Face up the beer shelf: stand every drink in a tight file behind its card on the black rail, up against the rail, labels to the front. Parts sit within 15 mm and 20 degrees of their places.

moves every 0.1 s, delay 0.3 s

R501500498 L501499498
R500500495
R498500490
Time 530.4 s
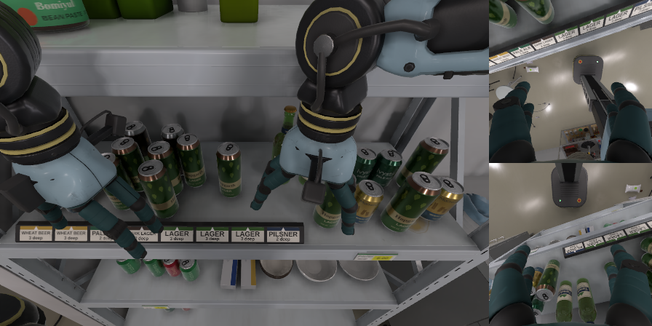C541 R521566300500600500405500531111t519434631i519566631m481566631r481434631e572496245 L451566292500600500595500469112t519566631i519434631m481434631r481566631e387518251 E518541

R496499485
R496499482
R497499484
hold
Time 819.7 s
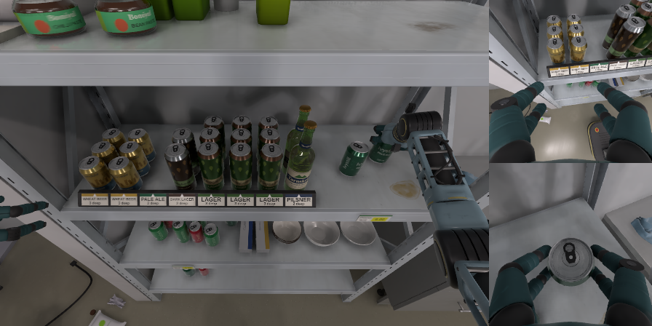C545 R621616392530571563590500457052t519466630i519535631m481536631r481465631e592589282 L392588304510571570599500486076t518546631i519454631m481454631r481546631e399608218 E500545

hold
hold
hold
R496492491
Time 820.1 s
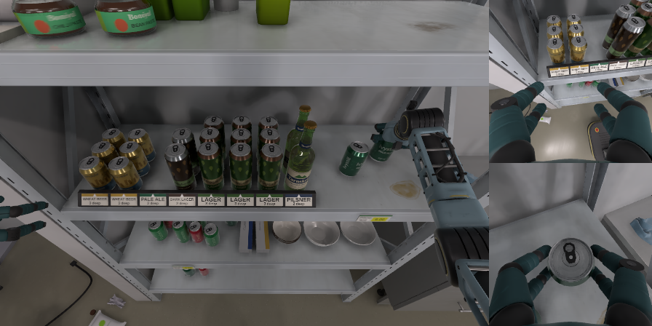C545 R621615392530571563590500457052t519466630i519535631m481536631r481465631e592588283 L392588304510571570599500486076t518546631i519454631m481454631r481546631e399608218 E500545

R492486482500499500500
R485484466500498500500
R479487453500497501500e520522463
R474492446500497500500e521523457
R473497445500497500500e518520457
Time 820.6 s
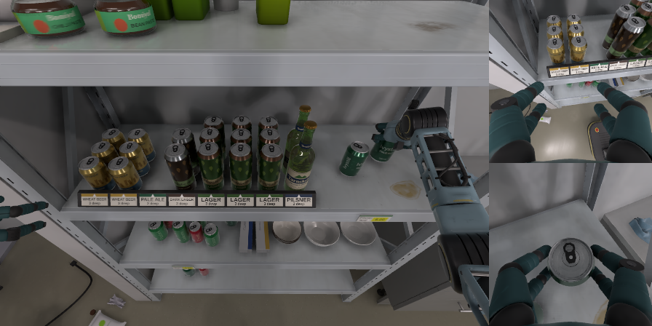C545 R620612389530571563591499458052t519466630i519535631m481536631r481465631e593590280 L392588304510571570599500486076t518546631i519454631m481454631r481546631e399608217 E500545

R473500451499497500500e513516462
R472501456e509512467
R465500459499497501500
R455500459499497501500
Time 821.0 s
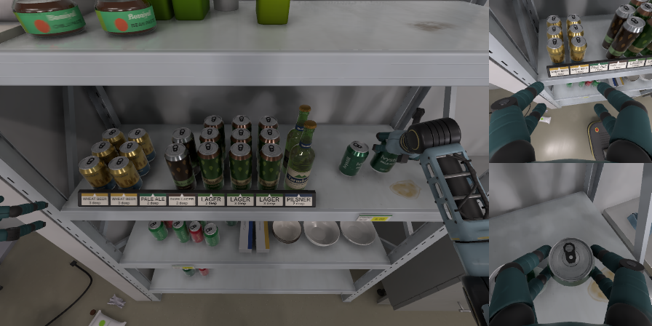C545 R611610372528571565592500461052t519466630i519535631m481536631r481465631e600597267 L392588304510571570599500486076t518546631i519454631m481454631r481546631e399608218 E500545

R445499462499496500500
R438499466499497500500
R438499472500497500500e488512497
R442498476500497501500e487510501
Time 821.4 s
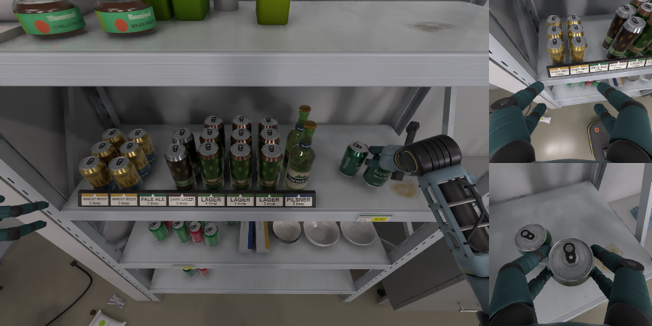C545 R601610360526571565593500463052t519466630i519535631m481536631r481465631e602602256 L392588304510571570599500486076t518546631i519454631m481454631r481546631e399607218 E500545

R452495481e488507505
R461491484499498501500
R463487485499498500500
R459484483500497500500
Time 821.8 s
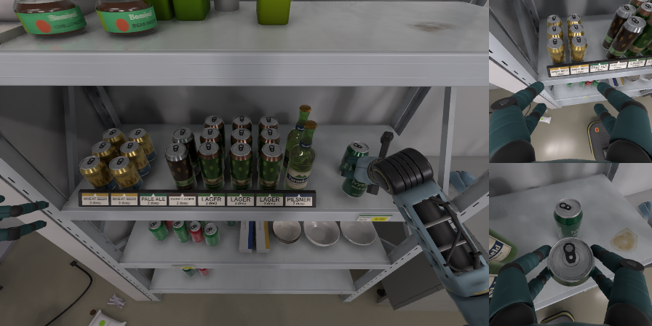C545 R579610350523571566594499467052t519466630i519535631m481536631r481465631e599606253 L392588304510571570599500486076t518546631i519454631m481454631r481546631e399608218 E500545

R451488481500497500500
R446492479500497501500e477507516
R448496480500497501500e477506515
R455497482e479505513
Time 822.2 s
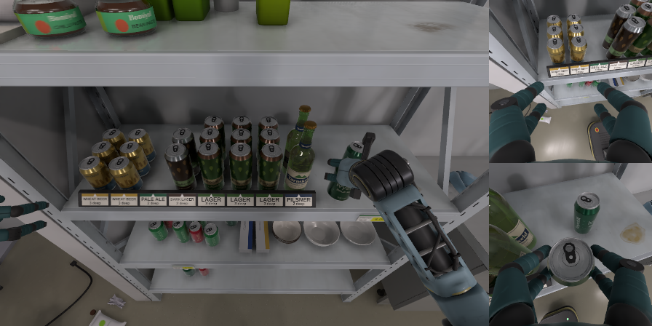C545 R565606345522571566595499470052t519466630i519535631m481536631r481465631e594608257 L392588304510571570599500486076t518546631i519454631m481454631r481546631e399608218 E500545

R465496486500498500500
R473496489
R484496492i501474494m501474494r501525494
R492497495500499501500i501474494m501474494r501525494
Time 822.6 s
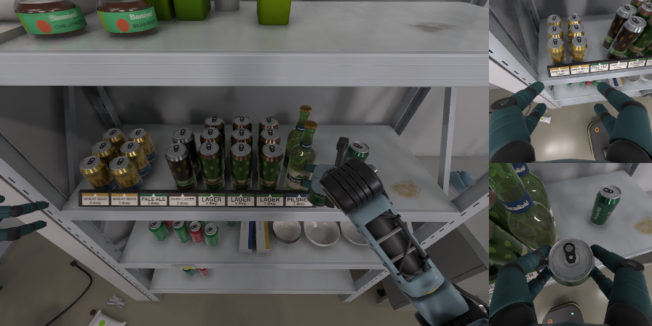C545 R549605339520572567596499472052t519466630i519535631m481536631r481465631e587610262 L392588304510571570599500486076t518546631i519454631m481454631r481546631e400608218 E500545

Ri501474494m501474494r501525494
Ri501474494m501474494r501525494
Ri501474494m501474494r501525494
Rt499516497i501474494m501474494r501525494
